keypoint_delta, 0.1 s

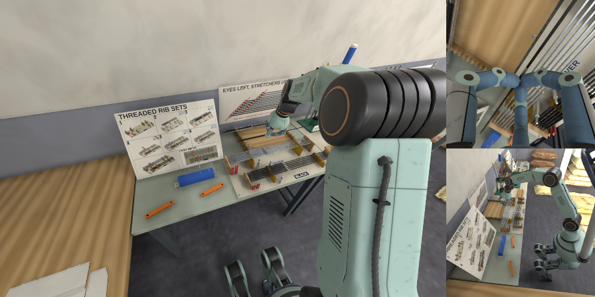R 231 470 567, -8 97 24, 31 25 -92, 2, tips 0 -11 131, 7 4 133, -6 4 133. Base. Head -18 45. Camera 586, 0 71 71, 100 0 0

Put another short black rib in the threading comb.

R518500452504504491501501500t500503499i496497496m505497496 E500500
